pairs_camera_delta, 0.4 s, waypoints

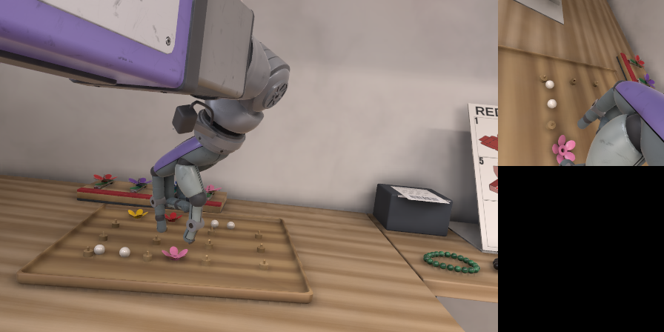R -100 83 529, -5 99 12, -76 -12 64, 22, tips 15 19 122, 15 76 123, 7 36 86, -8 32 78, -18 32 70. Base. Camera 225, 9 -98 -16

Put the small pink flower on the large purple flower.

position x=+2 y=+29 z=+3 rotation rx=+0.6 ry=-6.5 rz=-1.1 grip=-1 thumb thumb_x=+0 thumb_y=+0 thumb_z=+0 index index_x=+0 index_y=+0 index_z=+0 middle middle_x=+0 middle_y=+0 middle_z=+0 ring ring_x=+0 ring_y=+0 ring_z=+0 little little_x=+0 little_y=+0 little_z=+0 | base forward=+0 left=+0 turn_left=+0.0
